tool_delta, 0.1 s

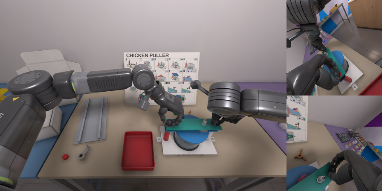R 297 401 299, 5 100 3, 86 -6 50, 21, tips 16 28 125, 24 65 125, 6 64 126, -10 43 56, -22 42 51. L 106 401 299, 5 100 0, -98 5 17, 21, tips 15 -28 124, 24 -64 125, 6 -63 125, -10 -43 56, -22 -42 51. Base. Camera 548, 0 66 75, 100 0 0

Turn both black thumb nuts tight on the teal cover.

R500500500500500500501t500499500i500501500m500501500r500500500l500500500 L500500500500500500501t500501500i500499500m500499500r500500500l500500500 B500500500
